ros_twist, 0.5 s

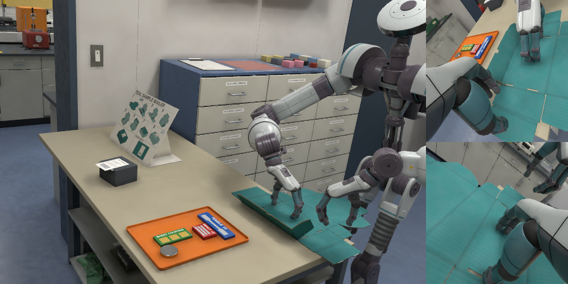R 557 20 22, 0 1 -100, -12 99 1, 91, tips 21 2 153, 30 113 154, 5 114 154. L 555 268 107, -4 5 -100, -76 64 6, 55, tips 21 -20 153, 30 -95 155, 6 -96 155. Base. Camera 1571 1039 759, -51 -79 -33, -85 51 9

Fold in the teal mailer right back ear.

right_twist: {linear: {x: 0.000, y: 0.000, z: 0.000}, angular: {x: 0.00, y: 0.00, z: 0.00}}
right_gripper: {position: 0.076}
right_thumb: {thumb_x: 0.000, thumb_y: 0.000, thumb_z: 0.000}
right_index: {index_x: 0.000, index_y: 0.000, index_z: 0.000}
right_middle: {middle_x: 0.001, middle_y: -0.002, middle_z: 0.001}
left_twist: {linear: {x: -0.004, y: 0.014, z: -0.012}, angular: {x: -0.21, y: -0.13, z: -0.59}}
left_gripper: {position: 0.055}
left_thumb: {thumb_x: 0.000, thumb_y: 0.000, thumb_z: 0.000}
left_index: {index_x: 0.000, index_y: 0.000, index_z: 0.000}
left_middle: {middle_x: 0.000, middle_y: 0.000, middle_z: 0.000}
cmd_vel: {linear: {x: 0.000, y: 0.000}, angular: {z: 0.000}}
